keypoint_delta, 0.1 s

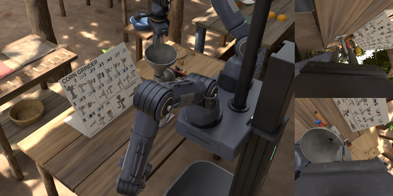R 31 662 1151, -7 99 15, -36 -16 92, 4. L -38 929 784, 12 39 91, -86 -43 29, 28. Base. Camera 1856, 0 64 77, 100 1 0

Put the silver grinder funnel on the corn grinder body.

R499502501499498504502500495 L500500500 B500500500
